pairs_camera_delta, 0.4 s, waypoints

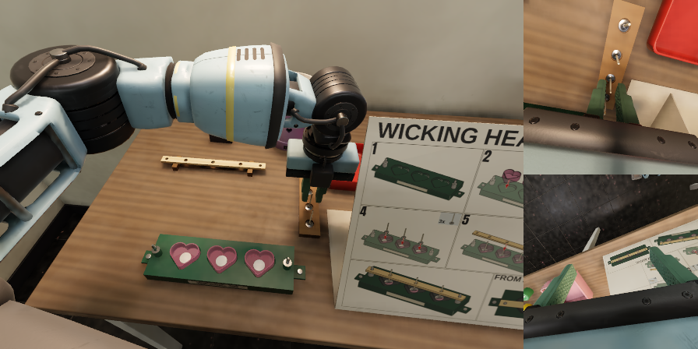R 437 117 85, 0 67 74, -96 -20 18, 110. L 98 40 501, 0 66 75, 100 7 -7, 16. Base. Head 16 48. Camera 451, 0 -67 -74

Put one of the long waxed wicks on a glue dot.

L: position x=+0 y=+6 z=+7 rotation rx=+0.1 ry=+0.0 rz=+0.0 | base forward=+0 left=+0 turn_left=+0.0
